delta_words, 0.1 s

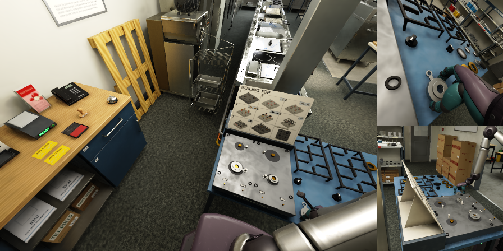R 617 869 151, 0 100 0, 94 0 33, 64, tips 15 7 124, 24 85 126, 6 87 126, -10 40 66, -22 39 60. Base. Camera 885, 0 75 66, 100 0 0

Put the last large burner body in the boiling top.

R right 0 close 9t500509500i499497500m500495499r500500500l501500500 B500500500
